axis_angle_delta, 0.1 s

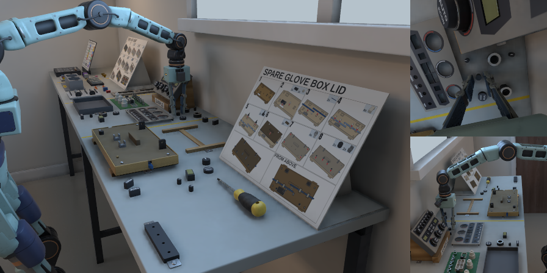R 688 208 27, 0 1 -100, 100 0 0, 28. Base. Camera 143 -1171 422, 41 85 -33, 90 -44 -1

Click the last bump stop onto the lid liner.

gripper: 0.0
base: 0.0 0.0 0.0
